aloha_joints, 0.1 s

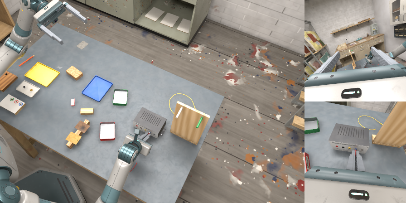R joints 29 24 -19 109 -145 78 2, 716 -179 38, 65 35 -67, 47 -88 0, 4. L joints 60 46 -8 107 -64 70 -27, 578 216 517, 29 -96 -7, -95 -27 -17, 128. Torso joints 706. Base. Camera 347 -664 1323, 33 43 -84, 83 -55 5
[1.042, 0.805, -0.147, 1.873, -1.122, 1.215, -0.479, 1.00, 0.500, 0.411, -0.335, 1.907, -2.529, 1.360, 0.036, 0.03, 0.706, 0.000, 0.000, 0.000]

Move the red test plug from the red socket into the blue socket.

[1.042, 0.805, -0.148, 1.870, -1.122, 1.216, -0.480, 1.00, 0.509, 0.402, -0.339, 1.890, -2.537, 1.349, 0.033, 0.00, 0.706, 0.000, 0.000, 0.000]
